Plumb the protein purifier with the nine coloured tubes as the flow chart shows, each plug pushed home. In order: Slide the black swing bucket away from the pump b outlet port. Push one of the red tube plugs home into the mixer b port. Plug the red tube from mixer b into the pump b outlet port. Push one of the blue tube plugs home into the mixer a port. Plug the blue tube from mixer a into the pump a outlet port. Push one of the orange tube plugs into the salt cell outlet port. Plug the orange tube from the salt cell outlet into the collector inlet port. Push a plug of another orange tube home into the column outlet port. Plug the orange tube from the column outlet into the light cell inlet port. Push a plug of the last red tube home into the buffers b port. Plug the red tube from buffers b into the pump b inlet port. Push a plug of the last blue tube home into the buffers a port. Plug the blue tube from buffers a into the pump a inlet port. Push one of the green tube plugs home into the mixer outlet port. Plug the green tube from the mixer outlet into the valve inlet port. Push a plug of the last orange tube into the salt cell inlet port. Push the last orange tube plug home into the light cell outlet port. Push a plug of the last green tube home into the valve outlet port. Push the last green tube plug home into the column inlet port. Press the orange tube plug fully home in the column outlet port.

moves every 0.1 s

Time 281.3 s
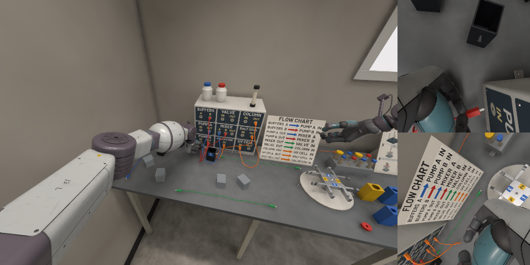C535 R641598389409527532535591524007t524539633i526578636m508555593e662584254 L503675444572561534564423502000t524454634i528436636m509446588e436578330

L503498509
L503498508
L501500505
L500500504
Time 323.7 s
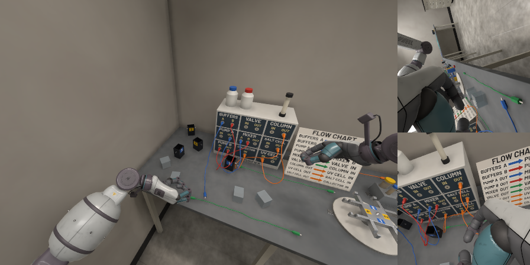C535 R595600347427566514551540576007t524539633i526577635m509554593e645622229 L486650353563543565431494572007t524461634i527422635m508446593e378640244

L509502508481497502500e510499525
L509502509481497502500
L509503508482497502500
L509503508482497503500
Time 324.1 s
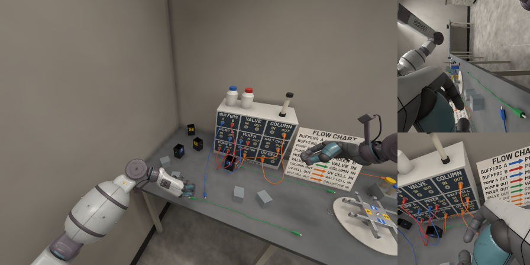C535 R595600347427566514551540576007t524539633i526577635m509554593e646622229 L490652355559561553428511568007t524461634i527422635m508446593e383639254

L509503508481496503500
L509503509482496504500
L509504509482496504500
L509503509482496504500
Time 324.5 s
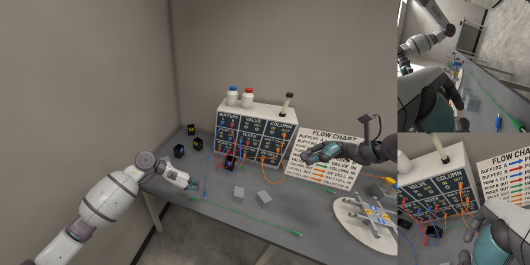C535 R595600347427566514551540576007t524539633i526577635m509554593e646622229 L493654358553575539423523560007t524461634i527422635m508446593e387637265

L509503509482495505500
L510504508483495506500
L509505508483495506500
L509505508483495506500
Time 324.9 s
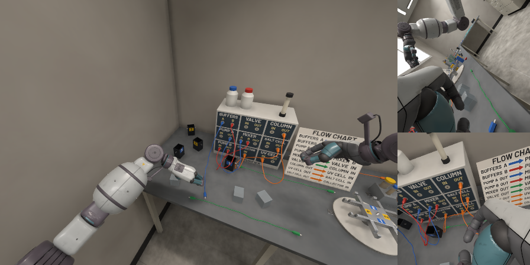C535 R595600347427566514551540576007t524539633i526577635m509554593e646622229 L496656361544587521417531547007t524461634i527422635m508446593e392634275

L509505509484494506500
L509505509484494507500
L509506508484494508500e517495519
L509505508485493508500
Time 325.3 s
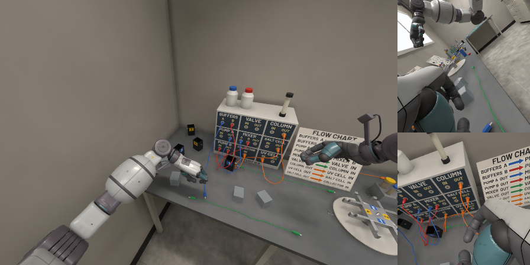C535 R595600347427566514551540576007t524539633i526577635m509554593e646622229 L500659364533595500410531530007t524461634i527422635m508446593e398631284

L509507508485492508500
L508507508485492508500
L508508508485493508500
L508508508486492509500
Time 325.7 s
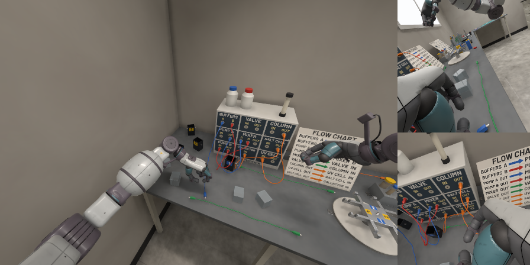C535 R595600347427566514551540576007t524539633i526577635m509554593e646622229 L503662367522596481404525513007t524461634i527422635m508446593e405628291

L508508507486492510500
L507509506487491510500
L506510506487491509500
L505511506487491510500
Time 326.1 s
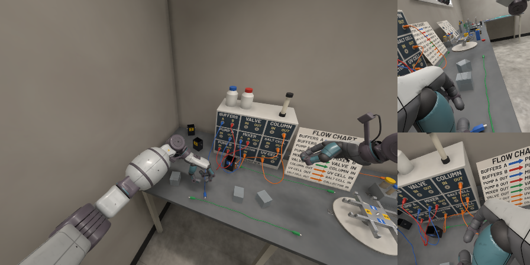C535 R595600347427566514551540576007t524539633i526577635m509554593e645622229 L505666368513593466401513498007t524461634i527422635m508446593e411625298

L505511505488490510500
L504511504489490510500
L502517502492493507500
L502521502496497504500
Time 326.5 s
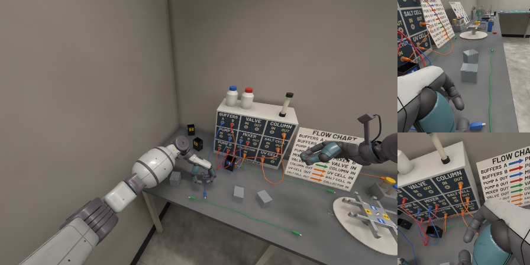C535 R595600347427566514551540576007t524539633i526577635m509554593e645622229 L507672370506587452401498484007t524461634i527422635m508446593e416623302

L500521501
L500517500
L500510500501499500500
hold
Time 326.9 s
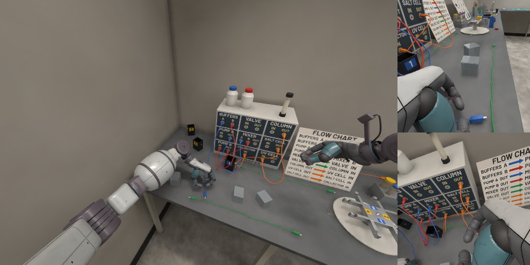C535 R595600347427566514551540576007t524539633i526577635m509554593e646622229 L507679370505587452402497483007t524461634i527422635m508446593e418624301

hold
hold
L502509494500501500500
L504517489
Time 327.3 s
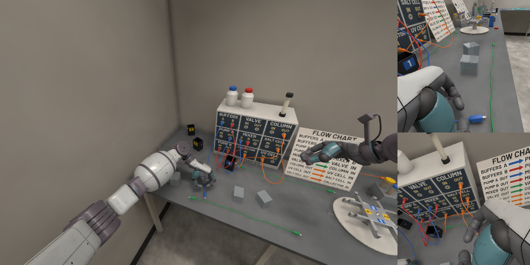C535 R595600347427566514551540576007t524539633i526577635m509554593e645622229 L507681368505587452401497484007t524461634i527422635m508446593e418625301

L503520491
L501515497
L500509501
L500507501
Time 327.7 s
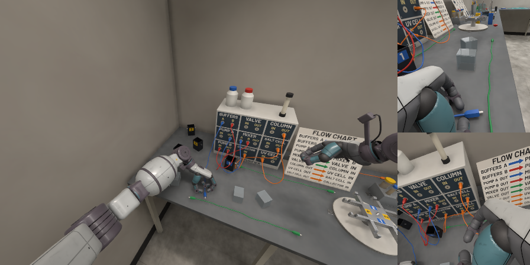C535 R595599347427566514551540576007t524539633i526577635m509554593e646622229 L508686367505587452401497484007t525461633i527423635m508446593e419627299

hold
Lt498499500
Lt499497500i500503500
Lt499496500i500504500
Lt499496500
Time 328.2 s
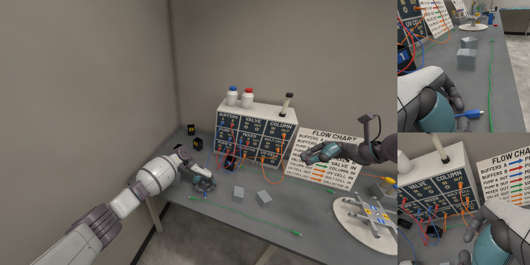C535 R595600347427566514551540576007t524539633i526577635m509554593e645622229 L508686367505588452401497484005t525460633i527424635m508446593e419627299

Lt499497500i500504500
Li500504501
Lt499497501
Li501504501
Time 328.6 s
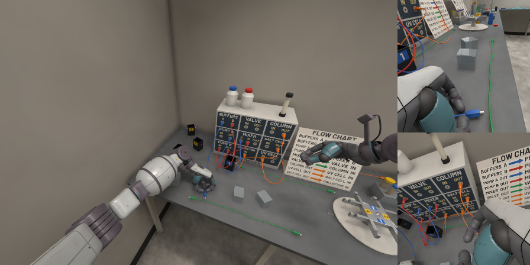C535 R595600347427566514551540576007t524539633i526577635m509554593e646622229 L508686367505588452401497484000t525457633i527428635m508446593e419627299

Lt499496500i501505500
Lt499496500
Li500505500
Lt498501500i500505499
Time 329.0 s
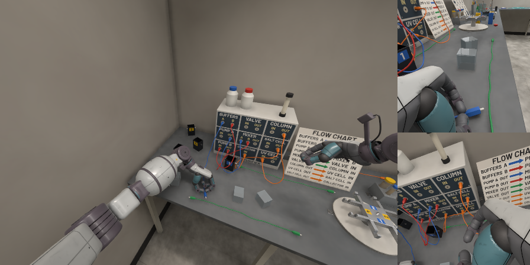C535 R595600347427566514551540576007t524539633i526577635m509554593e646622229 L508686367505588452401497484000t526454633i528433635m508446593e419627299

Lt499502500i500501500
Lt500491496i502508495m500500498
Lt501482491i503515490m500501496
Lt503475486i505521484
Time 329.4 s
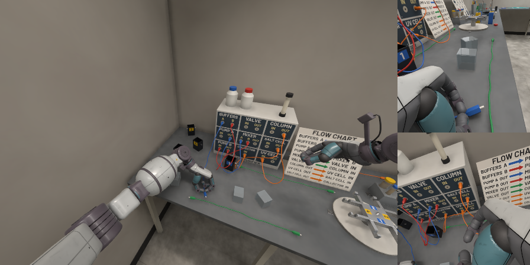C535 R595600347426566514551540576007t524539633i526577635m509554593e646622229 L508687367505588452401497484000t526453632i529436635m508446591e419627299

Li504521485m501500496
L500500499t502477487m501500496
L500495499m500500496
L500489500t502479488i504520487m500500496
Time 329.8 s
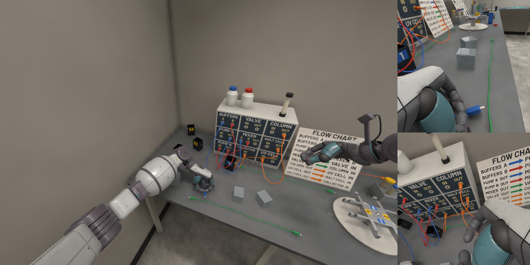C535 R595600347426566514551540576007t524539633i526577635m509554593e645622229 L508686366505587452401497484000t526451632i528436634m509446586e419627299

L500482501t502482490i504517489m500500496
L500478500t501485492i503514491m500500496e497498501
L500475499t500489494i502511493m500500496
L500480499i502511494m500500496
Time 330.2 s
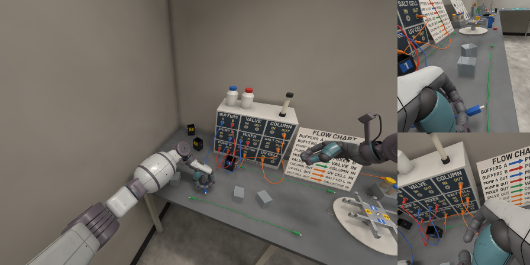C535 R595599347426566514551540576007t524539633i526577635m509554593e646622229 L508677367505588452401497484000t526452633i528436635m509446581e417626299

L500489500m500499497
Li501511493
Lm500498499
Lm500499500
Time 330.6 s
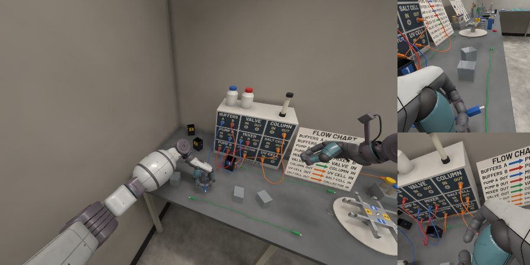C535 R595599347426566514551540576007t524539633i526577635m509554593e646622229 L508674366505588452401497484000t525452634i528436635m509445578e416625300

hold
hold
hold
hold
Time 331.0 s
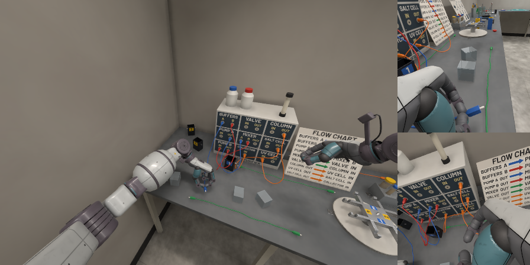C535 R595599347427566514551540576007t524539633i526577635m509554593e646622229 L508674367505588452401497484000t525452634i528436635m509444578e416625300

hold
hold
hold
L499484500502502499500
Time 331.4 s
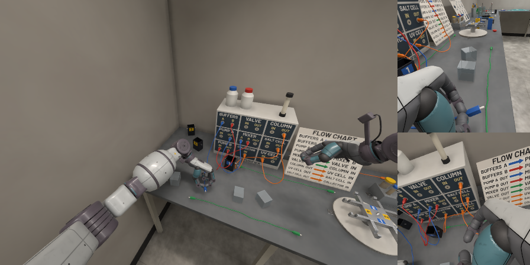C535 R595599347427566514551540576007t524539633i526577635m509554593e646622229 L508674367505587452401497484000t525452634i528436635m509444578e416625300

L498469499505505498500
L497463499509508496500t501486492i503513492
L496467496511511495500
L494468497512512494500t501484491i503515491
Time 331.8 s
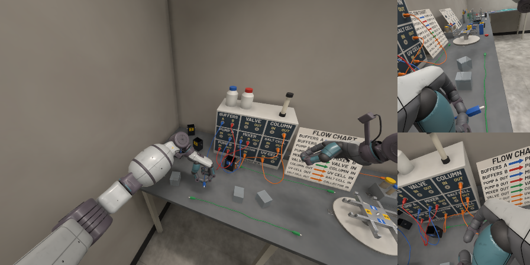C535 R595600347426566514551540576007t524539633i526577635m509554593e646622229 L506661366505592462400503495000t525452634i528436635m509444578e411622301

L494469498513513494500t501486492i503512492
L494472498513513495500t501484491i503515490
L493472499513513495500
L492472502513512495500t501487493i503512493
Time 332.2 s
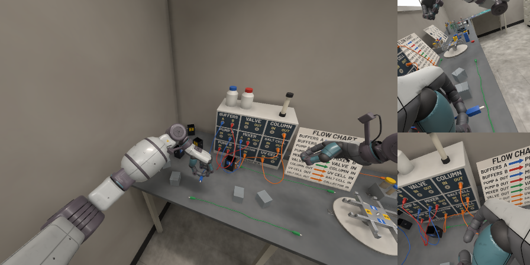C535 R595600347426566514551540576007t524539633i526577635m509554593e645622229 L504650366507597478401509512000t526452634i528436635m509444578e406619301

L491474507513512495500
L491478513513512496500
L492482517512513496500
L492486520513513496500
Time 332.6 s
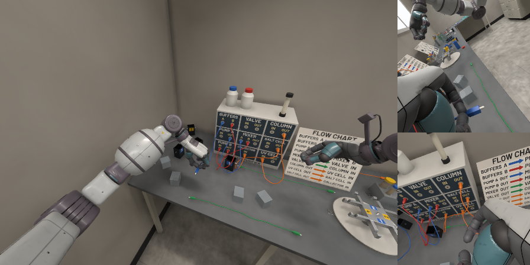C535 R595599347426566514551540576007t524539633i526577635m509554593e646622229 L500639372512599498407512535000t525452634i528436636m509444578e403614303

L492489522513512496500
L492493522513512496500
L493494523514512496500e504494506
L493496523514512497500e504495506
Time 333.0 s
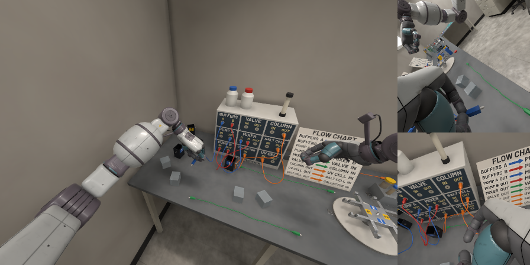C535 R595599347427566514551540576007t524539633i526577635m509554593e646622229 L497635383520597515416509553000t525452634i528436636m509444578e404611306

L493498524514512497500e503494506
L493499524514513497500
L493499524514513497500
L494500523514512497500
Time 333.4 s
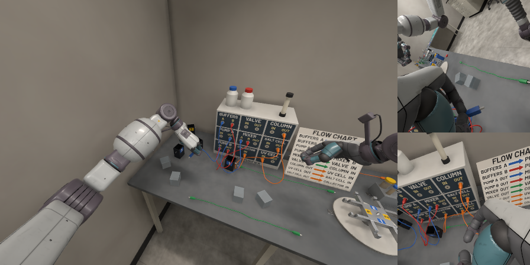C535 R595599347427566514551540576007t524539633i526577635m509554593e646622229 L495634392527592528426501568000t525452634i528436636m509444578e405608309

L495501522514512497500
L496500522515512497500
L497501523515512498500
L498502523515512498500
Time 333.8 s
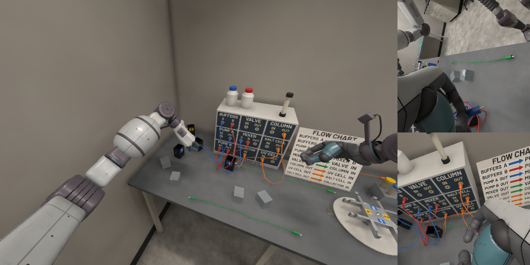C535 R595599347427566514551540576007t524539633i526577635m509554593e646622229 L493634404539582542442487580000t525453634i528436636m509444578e407605311

L498502523514512498500t501486492i503513491
L498503522514512498500i503513492
L500503522514512498500
L502504522515512498500t501483491i503515490
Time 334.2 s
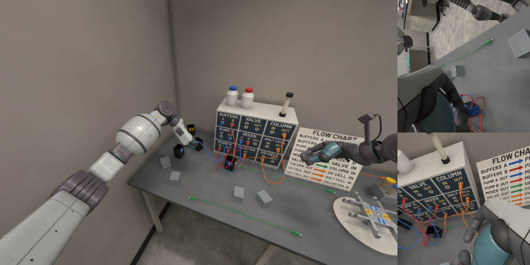C535 R595599347427566514551540576007t524539633i526577635m509554593e646622229 L493635414551571549457472586000t525452634i528436636m509444578e410603314

L503505522515512498500t501486492i503513491
L504505521514512498500t501484491i503515490
L505505520514512499500t502481489i504517488
L507506519515512499500t502479487i504519486
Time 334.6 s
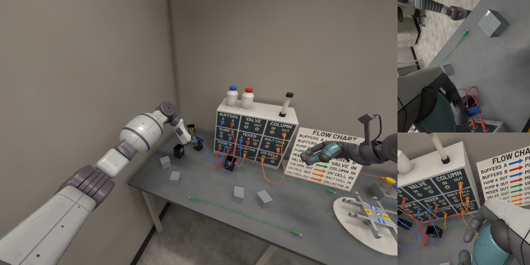C535 R595599347427566514551540576007t524539633i526577635m509554593e646622229 L495636422561560552470458585000t526452634i528436636m509444578e414600317

L509508519515512499500t503477485i505521484
L510508518515512499500t503475483i506523482
L512507517514512499500
L513508515514511499500
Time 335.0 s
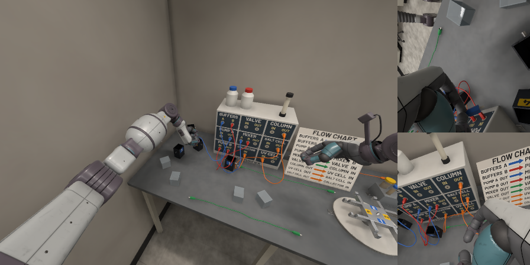C535 R595599347427566514551540576007t524539633i526577635m509554593e646622229 L500639430573546550486438578000t526452634i528436636m509444578e421598320

L515508512515512499500
L516509507515512499500
L518508504514512499500
L518508501514511499500
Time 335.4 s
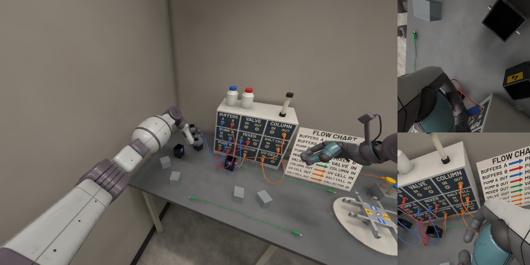C535 R595599347427566514551540576007t524539633i526577635m509554593e646622229 L507642434583535544498423564000t526452634i528436636m509444578e426599321

L518507498515511499500t502478486i505520485m500500499
L518507495515512499500t502479487i504519486
L518505494514512500500t501483490i503516489
L518505494514512500500t501486493i503513492
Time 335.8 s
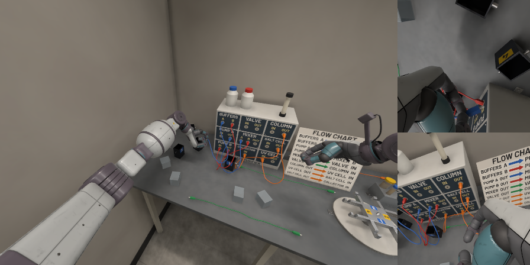C535 R595599347427566514551540576007t524539633i526577635m509554593e646622229 L515645432590525535507411546000t526452634i528436636m509444578e428602319

L519505494514512500500t500487493i502512492
L518505494515512499500
L518504495515512499500m500500501
L518504495515512500500
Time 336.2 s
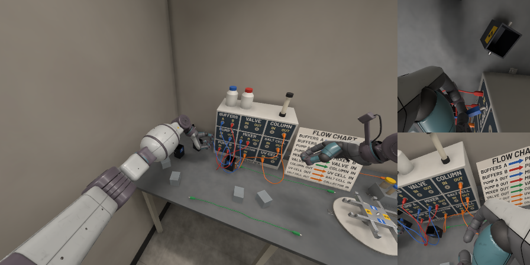C535 R595599347426566514551540576007t524539633i526577635m509554593e645622229 L523646429595519524513404527000t526452634i529436636m509444577e430605318

L520502496514511500500e511506498
L522501495508507500500
L523501494
L519500496
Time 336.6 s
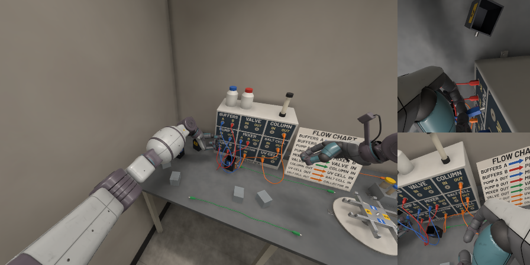C535 R595600347427566514551540576007t524539633i526577635m509554593e645622229 L533647427598516513515402510000t526452634i529436636m509444578e435607318

L514500497
L508499498
L503500499
hold
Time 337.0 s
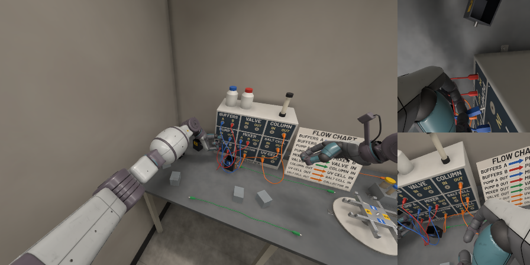C535 R595600347427566514551540576007t524539633i526577635m509554593e646622229 L537647426598516513515402510000t526452634i529436636m509444578e437607318

hold
L501498504
L502496508
L502496508
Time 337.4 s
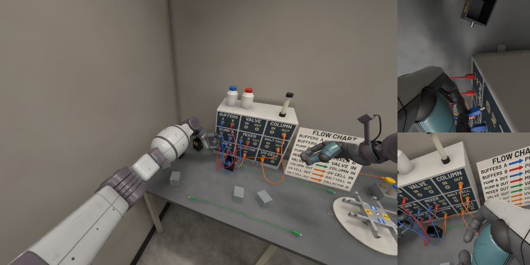C535 R595599347427566514551540576007t524539633i526577635m509554593e646622229 L537646428598516513515402510000t526452634i529436636m509444578e438605319

L501500505
L500501504
L500499504
L500499503
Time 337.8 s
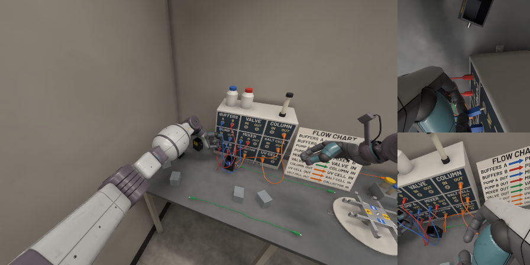C535 R595600347427566514551540576007t524539633i526577635m509554593e646622229 L538646429598516513515402510000t526452634i529435636m509444578e440604320

Lt501485491i502515490
L497500502t501482489i502517488
L494500502t501480488i503519487
L492500503t502478486i504521485
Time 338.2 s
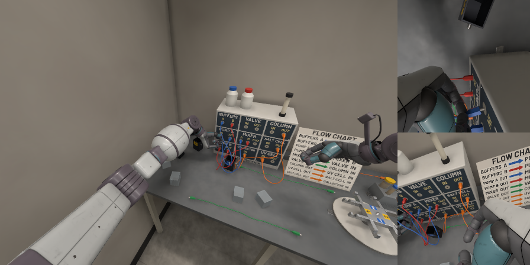C535 R595600347426566514551540576007t524539633i526577635m509554593e645622229 L537646429598516513515402510000t526452634i528436636m509444578e440604320

L491499504t503476484i505523483
L492499504t503474483i505523482
L493500505
hold
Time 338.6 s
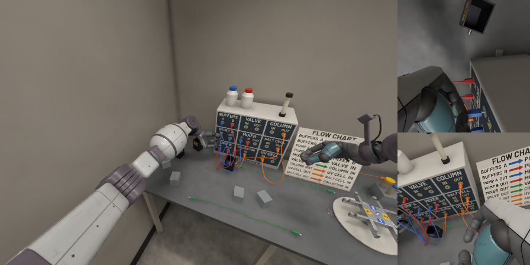C535 R595599347427566514551540576007t524539633i526577635m509554593e646622229 L534646431598516513515402510000t525452634i528436636m509444578e439603321

hold
L499500503
hold
hold
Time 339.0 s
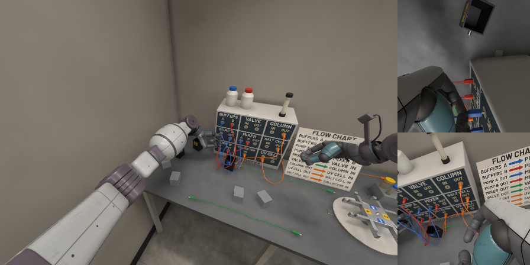C535 R595599347426566514551540576007t524539633i526577635m509554593e645622229 L534645431598516513515402510000t525452634i528436636m509444578e439603321

hold
hold
L500501500
L500501498
L499502497
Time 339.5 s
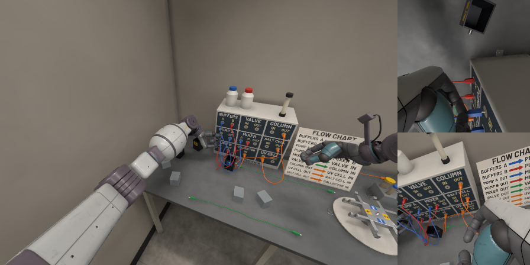C535 R595600347426566514551540576007t524539633i526577635m509554593e645622229 L534646430598516513515402510000t525452634i528436636m509444578e438604320

L498501496t503475483
hold
Lt503478486i505521485m500500499
L500500500t502482489i504518488m500499498
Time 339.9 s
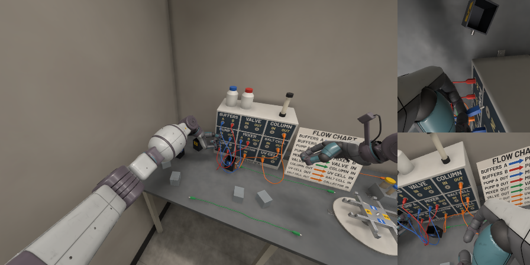C535 R595600347427566514551540576007t524539633i526577635m509554593e646622229 L534646429598516514515402510000t525452634i528436636m509444578e437605319

Lt501486492i503514491
L501500499t501487493i503512492
L507499497m500500501
L513499495m500501501
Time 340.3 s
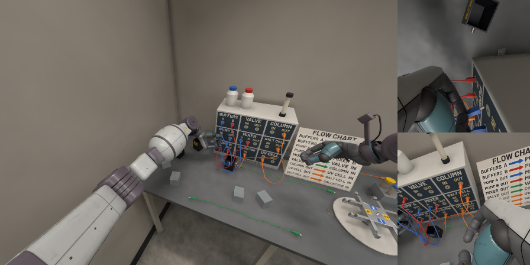C535 R595600347427566514551540576007t524539633i526577635m509554593e646622229 L534646428598516514515402510000t525452634i528435636m509443577e437605319

L511499497
L505500500m500501501
L500500503m500500501
L500500504
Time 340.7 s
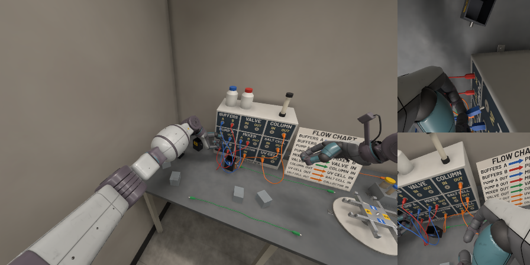C535 R595600347426566514551540576007t524539633i526577635m509554593e645622229 L537645428598516513515402510000t525452634i528435636m509444578e438605319

L500500505
L501500504
hold
L500500501
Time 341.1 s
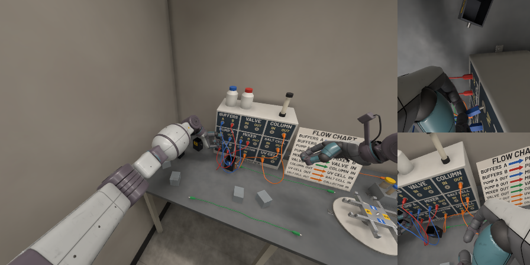C535 R595600347427566514551540576007t524539633i526577635m509554593e645622229 L538645429598516513515402510000t525452634i528435636m509444578e440603320

L497500501
L494499501
L492499502t501485491i503515490
L492500503t502482489i504517488
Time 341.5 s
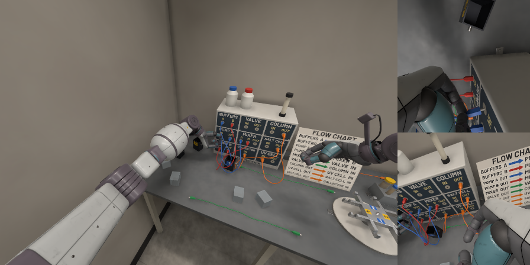C535 R595599347426566514551540576007t524539633i526577635m509554593e646622229 L535645430598516513515402510000t525452634i528435636m509444578e439603320

L492500504t502480487i504519486
L493500504t503478486i505521485
L495500504t503476484i505523483
Lt503475483i505524482
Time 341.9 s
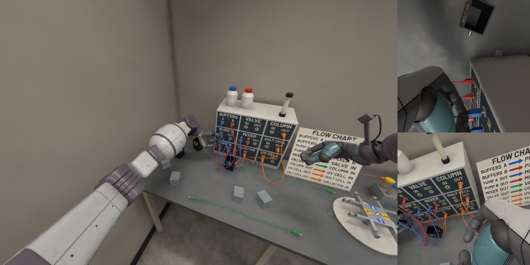C535 R595599347426566514551540576007t524539633i526577635m509554593e646622229 L533645430598516513515402510000t525452634i528435636m509444578e438603321

Li506524482
hold
hold
hold
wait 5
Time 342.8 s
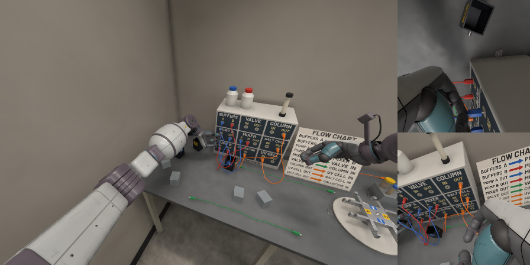C535 R595599347427566514551540576007t524539633i526577635m509554593e645622229 L533645431598516513515402510000t525452634i528435636m509444578e438603321

hold
hold
hold
hold
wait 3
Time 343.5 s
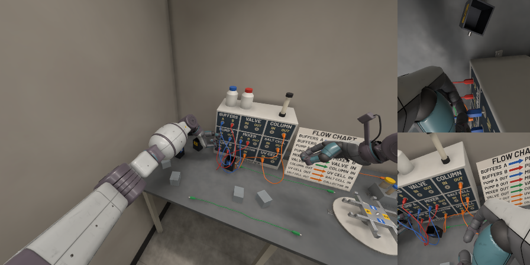C535 R595600347427566514551540576007t524539633i526577635m509554593e646622229 L533645431598516513515402510000t525452634i528436636m509444578e438603321

hold
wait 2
L499501500
L499500498
L499501497
